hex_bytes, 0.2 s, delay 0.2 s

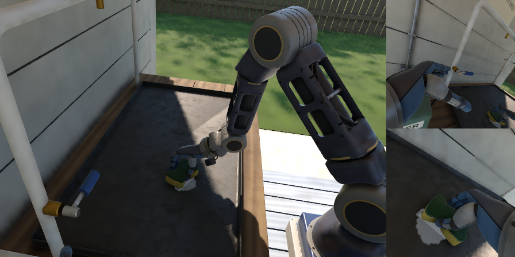R 1 614 641, -27 94 -19, -84 -13 52, 35, tips 15 12 105, 17 60 106, 3 60 106, -11 62 103. L -86 343 182, 10 28 95, 98 15 -15, 81, tips 13 10 103, 18 -89 104, 3 -89 105, -11 -90 102. Camera 635, 4 57 82, 100 -7 0

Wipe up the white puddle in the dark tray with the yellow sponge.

8036587CB800800800BFE800800800800800800800800800800800800800800800800800800000800800800800800800800800800800800800
